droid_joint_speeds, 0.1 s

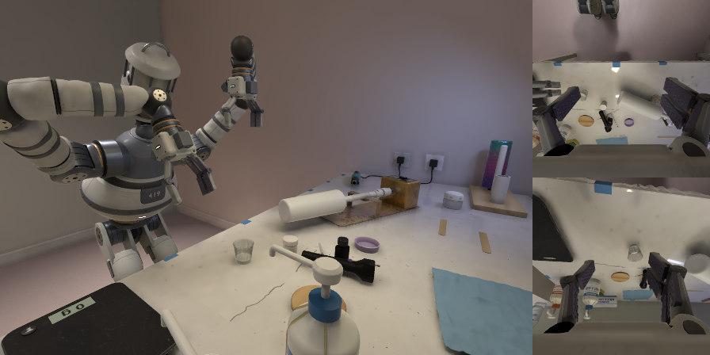R joints 153 35 82 115 -83 -81 74, 446 -97 167, 45 5 -89, -9 100 1, 84. L joints 170 30 79 81 -47 -113 55, 373 160 309, 0 0 -100, 0 100 0, 120. Torso joints 346. Camera 915 -441 337, -58 78 -23, 80 60 1

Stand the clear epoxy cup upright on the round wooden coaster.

[-0.21, -0.20, -0.34, 0.30, -1.14, 0.44, 0.62, 0.36, 0.00, 0.00, 0.00, 0.00, 0.00, 0.00, 0.00, 0.00, 0.000]
